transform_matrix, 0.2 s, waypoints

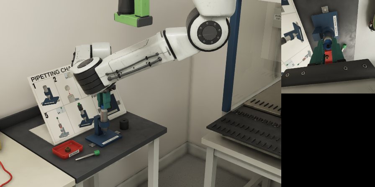R 841 2 163, 0 0 -100, -99 -14 0, 21. Base. Camera -357 832 840, 70 -60 -40, -65 -76 0
matrix: 0.135 -0.991 0.000 0.841 -0.991 -0.135 0.001 0.002 -0.001 0.000 -1.000 0.163; gripper: 0.021
base: 0.000 0.000 0.000

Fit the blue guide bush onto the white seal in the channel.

matrix: 0.135 -0.991 0.000 0.840 -0.991 -0.135 0.001 0.002 -0.001 0.000 -1.000 0.160; gripper: 0.034
